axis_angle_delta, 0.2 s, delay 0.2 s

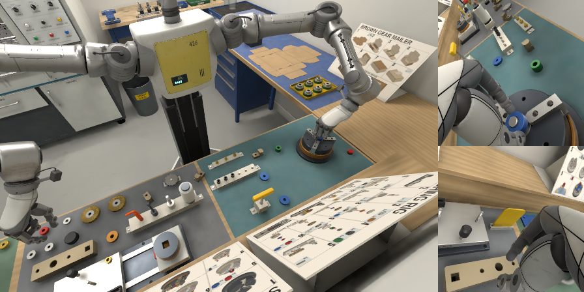R 473 -614 170, 0 1 -100, 71 -70 0, 10, tips 16 33 135, 17 71 136, 7 47 81, -11 43 71. L 561 391 94, 0 0 -100, 6 100 0, 15, tips 15 -29 134, 17 -71 135, 7 -48 68, -11 -47 60. Camera 897 -240 732, -60 27 -75, 47 88 -6

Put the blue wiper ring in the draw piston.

right position: 0.0 0.0 0.0; gripper: 1.1; thumb: 0.0 0.0 0.0; index: 0.0 0.0 0.0; middle: 0.0 0.0 0.0; ring: 0.0 0.0 0.0
left position: 0.0 0.0 -0.2; rotation: 0.91 0.38 0.15 0.1; gripper: 1.7; thumb: 0.0 0.1 0.0; index: 0.0 -0.1 0.0; middle: 0.0 0.0 0.0; ring: 0.0 0.0 0.0
